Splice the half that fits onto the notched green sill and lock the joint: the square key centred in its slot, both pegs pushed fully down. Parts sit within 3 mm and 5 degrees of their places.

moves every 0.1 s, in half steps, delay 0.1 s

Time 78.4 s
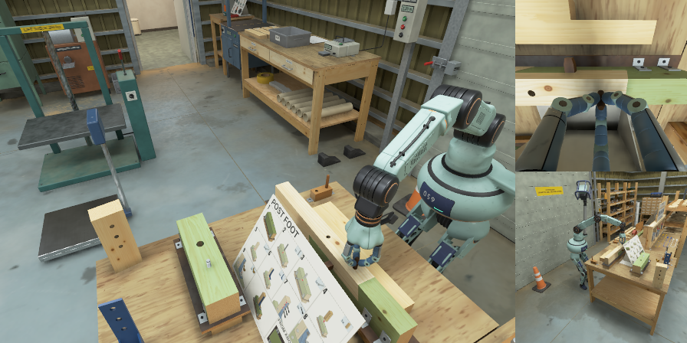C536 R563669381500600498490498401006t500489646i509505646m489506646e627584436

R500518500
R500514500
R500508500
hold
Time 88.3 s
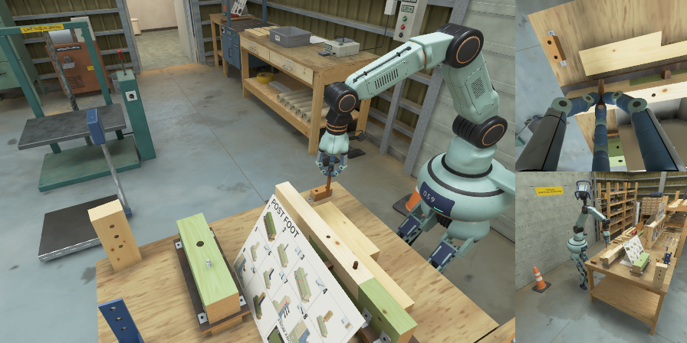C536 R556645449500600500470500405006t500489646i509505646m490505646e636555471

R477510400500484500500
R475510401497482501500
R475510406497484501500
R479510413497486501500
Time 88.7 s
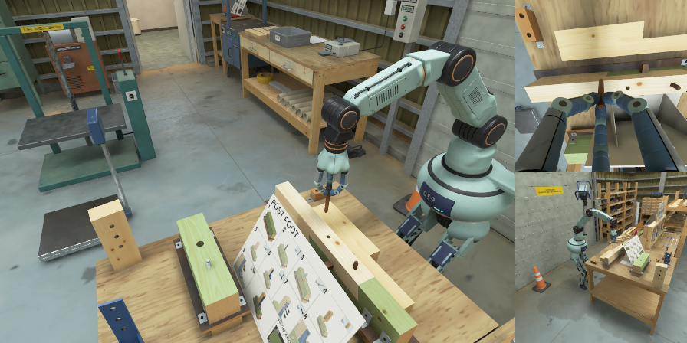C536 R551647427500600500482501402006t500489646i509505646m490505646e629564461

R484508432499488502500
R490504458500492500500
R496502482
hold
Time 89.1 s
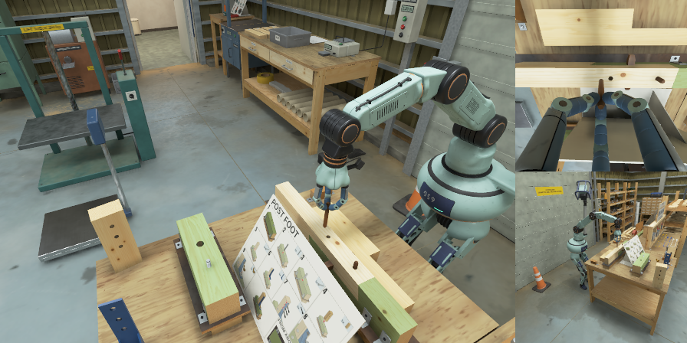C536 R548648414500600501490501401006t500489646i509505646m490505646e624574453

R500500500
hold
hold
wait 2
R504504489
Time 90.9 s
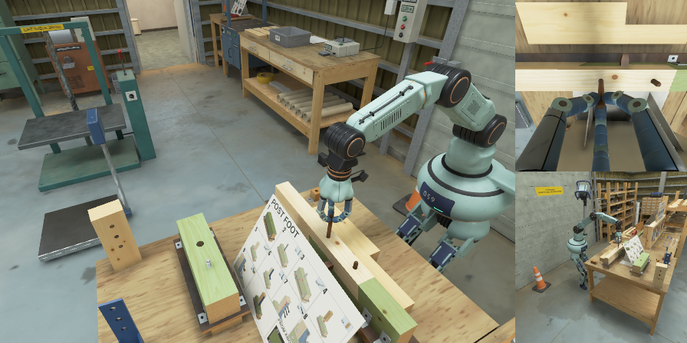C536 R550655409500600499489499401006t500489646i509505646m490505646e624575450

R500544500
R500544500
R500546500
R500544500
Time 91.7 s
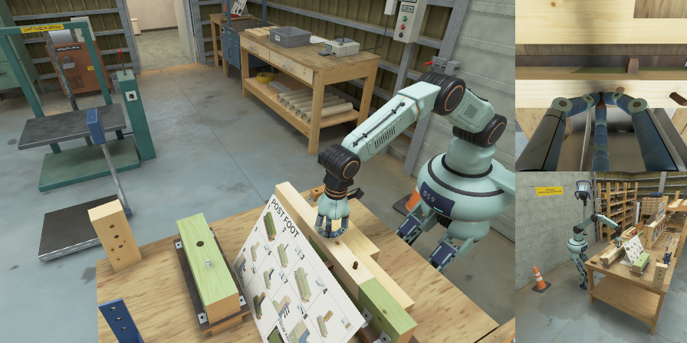C536 R550671409500600499489499401006t500489646i509506646m490505646e621580449

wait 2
Rt500507496i490494494m510495494
Rt500499500i500499500m501500500
Rt500498500i502501500m498501500
Rt500496500i503502500m497502500
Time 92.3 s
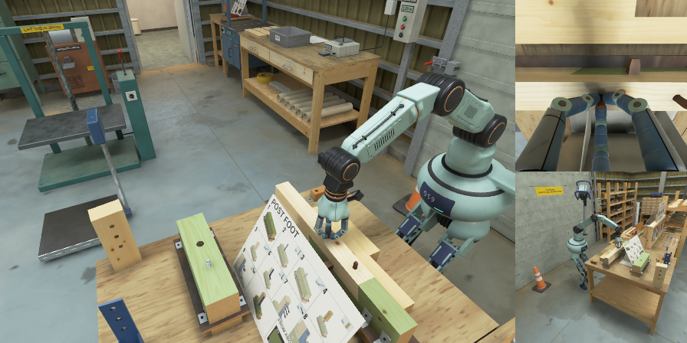C536 R550672409500600499489499401008t500489646i510506647m489506646e621580449

Rt500491500i509506500m492505500
Rt500490500i510507500m492505500
Rt500493501i511507501m491505501
Rt500495501i508505501m493504501
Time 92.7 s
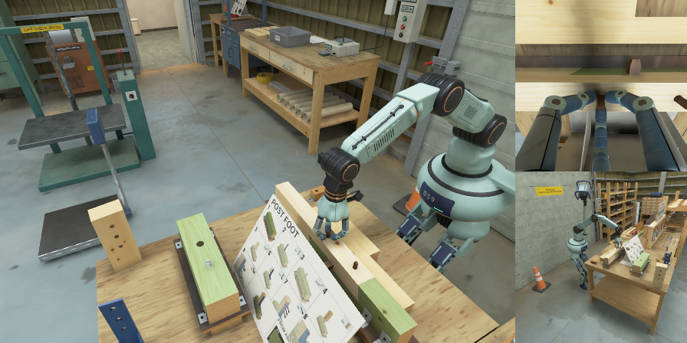C536 R550672409500600499489499401022t500481646i516509646m484509646e621581449

Ri506503501m495503501
Rt500501500i498499499m502499499
Rt500507497i490494496m510494496
Rt500513495i483490492m518490492
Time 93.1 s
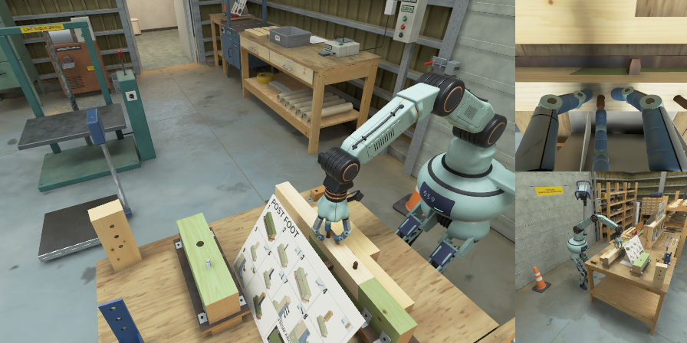C536 R550672409500600499489499401033t500477646i522513646m479512646e621581449

Rt500514494i481489491m519489491
Rt500508497i489493495m511494495
R500500500t500490504i511506506m489507506
R500498500t500488505i513507506m486508506
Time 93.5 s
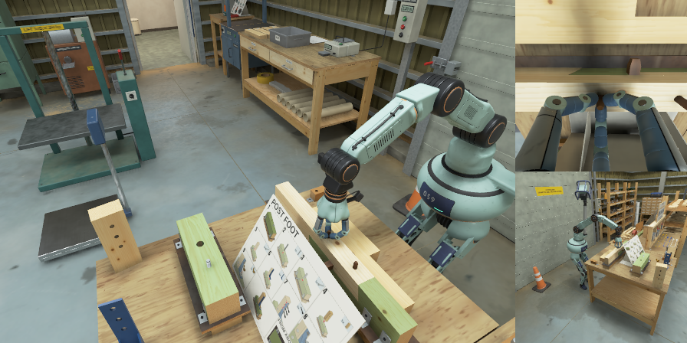C536 R550673409500600499489499401007t500487643i510506641m491505642e621581449

R500482500t500488505i514508506m485509506
R501462498t500490502i509505502m490506502
R507442498499500504500t500494500i505503500m494503500
R517430495495500507500t500497499m498501499
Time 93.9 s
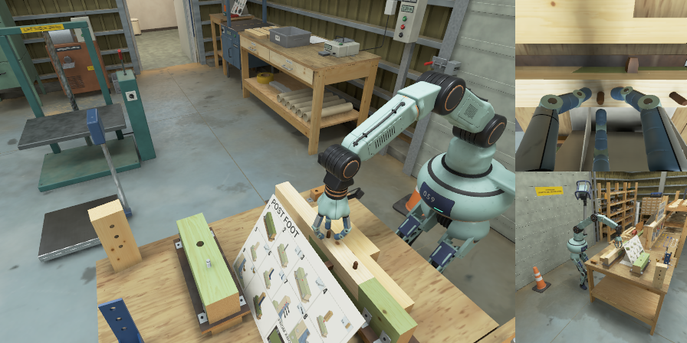C536 R550669409500600499489499401037t500474648i523513648m477513648e622579449

R538422490491500514500
R557422485486500520500m500500499
R568424483483500523500
R566434482483500523500
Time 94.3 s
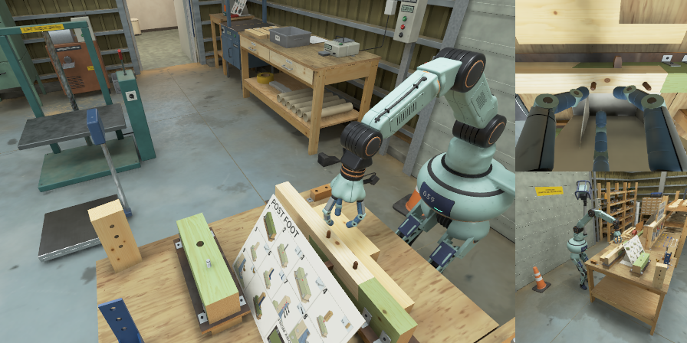C536 R557652406489599492490491401042t500471647i525515647m475514647e634562454

R550450486487500517500
R533466491491500512500
R515486495
hold
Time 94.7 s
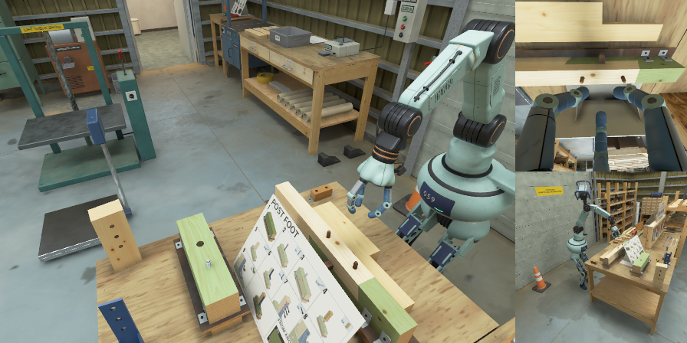C536 R567642404476596483491481402043t500471647i525515647m475514646e649549460

R498500499
hold
hold
hold
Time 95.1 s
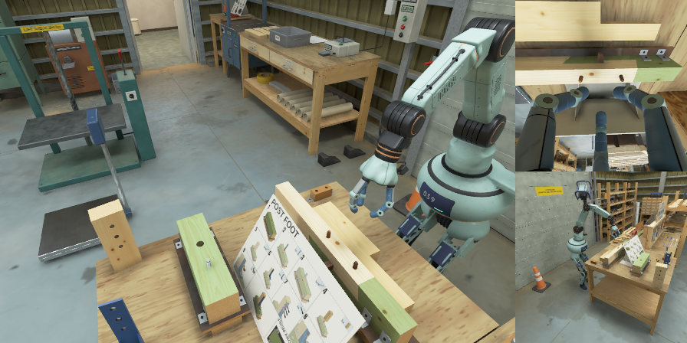C536 R568641403475595482492480402043t500471647i525515647m475514646e649549461

hold
hold
hold
hold
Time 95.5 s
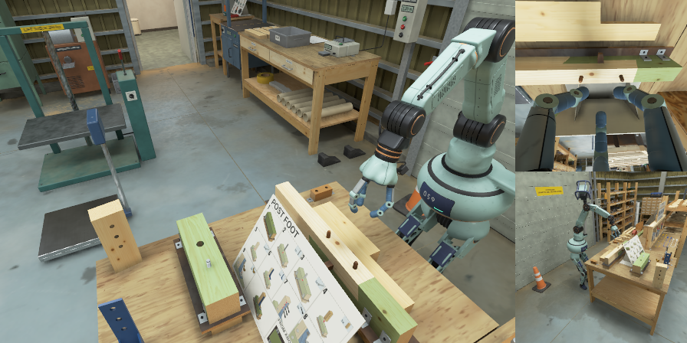C536 R568641403475595482492480402043t500471647i525515647m475514646e649549460

hold
hold
hold
hold
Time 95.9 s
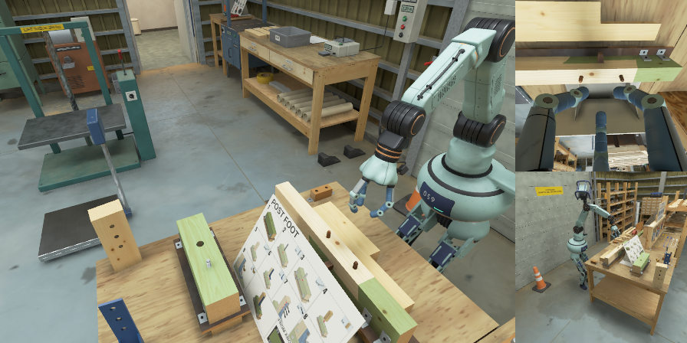C536 R568641403475595482492480402043t500471647i525515647m475514646e649549460

done
